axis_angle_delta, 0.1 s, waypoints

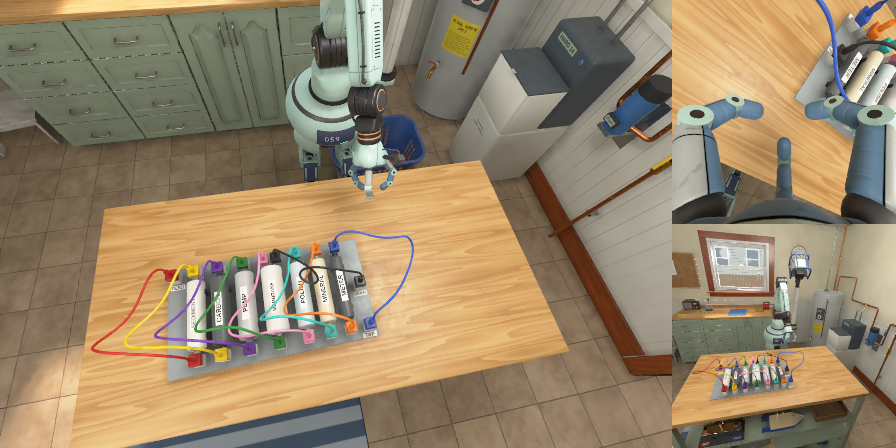R 441 27 174, 51 5 -86, 15 -99 3, 50, tips 0 -33 134, 28 17 133, -28 17 134. Base. Camera 884 -197 937, -42 12 -90, 19 98 4

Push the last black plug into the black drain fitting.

position: -0.3 0.2 -3.9; rotation: 0.03 0.56 0.83 18.7; gripper: 5.0; thumb: 0.0 0.0 0.0; index: 0.0 0.0 0.0; middle: 0.0 0.0 -0.1
base: 0.0 0.0 0.0
